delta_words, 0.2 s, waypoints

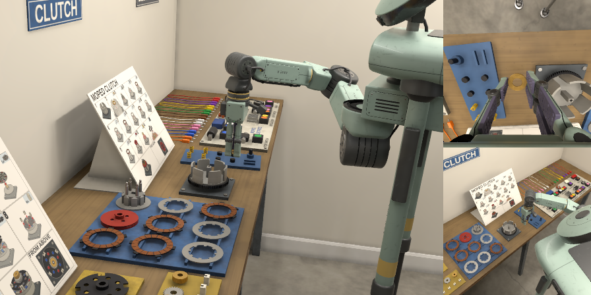R 69 519 1530, 0 100 0, -19 0 -98, 34. Base. Camera 1426, 2 32 95, 100 -6 0

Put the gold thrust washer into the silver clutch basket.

R left 26 up 11 near 40 tipaway 0 close 1 B500500500
